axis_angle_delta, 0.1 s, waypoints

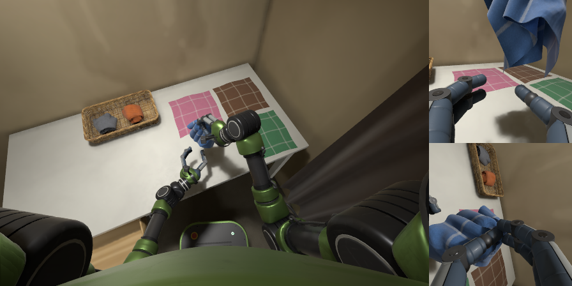R 508 24 1111, 68 58 -44, 50 7 86, 0, tips 0 -5 143, 12 4 145, -12 7 146. L 477 64 924, 98 -22 -1, -22 -98 0, 40, tips 0 29 145, 12 -28 147, -12 -28 147. Base. Head -3 62. Camera 96 -3 1724, 47 -2 -88, -5 -100 0

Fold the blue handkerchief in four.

right position: 0.0 0.0 0.0; rotation: -0.61 0.79 0.06 0.6; thumb: 0.0 0.3 -0.1; index: 0.0 -0.2 -0.1; middle: 0.0 -0.3 -0.1
left position: 2.6 -0.7 -1.0; rotation: -0.24 -0.94 -0.23 5.3; index: 0.0 0.0 0.0; middle: 0.0 0.0 0.0
base: 0.0 0.0 0.0
